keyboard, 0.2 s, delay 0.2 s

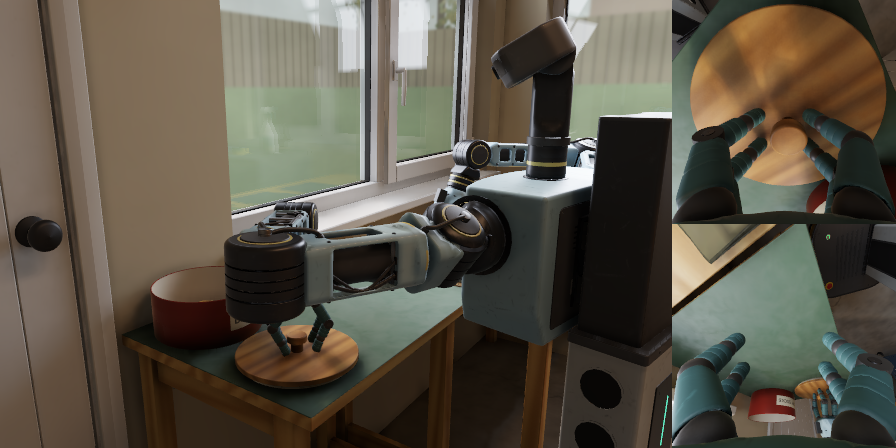R 234 344 1200, -33 93 -16, 42 -1 -91, 80, tips 18 -48 131, 19 48 131, -19 48 131, -19 -48 131. L -70 432 890, 0 100 0, -97 0 -25, 38, tips 19 27 131, 19 -27 131, -19 -27 131, -19 27 131. Base. Camera 466, 0 24 97, 100 1 0

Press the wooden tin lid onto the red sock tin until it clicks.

L> x9 thumb 0 -3 -1 index 0 6 -1 middle 0 6 -1 ring 0 -5 -1
